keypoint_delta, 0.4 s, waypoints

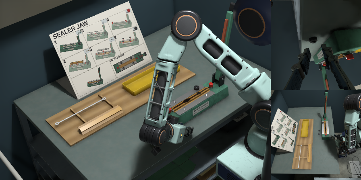R 100 1104 1170, 41 59 69, -86 -1 52, 32. Base. Camera 1151, -5 61 79, 100 8 0

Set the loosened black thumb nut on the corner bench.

R501528501501500500501500500 B500500500
